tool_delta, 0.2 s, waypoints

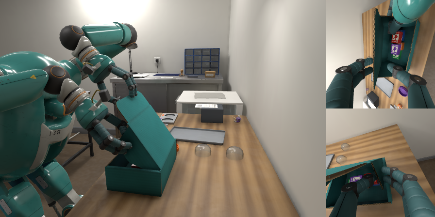R -99 228 545, 71 70 -8, -28 18 -94, 6, tips 0 -12 145, 12 10 146, -12 12 147. L -113 133 673, 65 74 -15, -73 67 17, 30, tips 0 24 146, 12 -24 147, -12 -24 147. Base. Camera 363, 0 24 97, 100 2 0

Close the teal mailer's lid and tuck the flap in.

R496500485500500500533t500481500i500520500m500520499 L500500500500500500497t500495500i500499500m500499500 B500500500
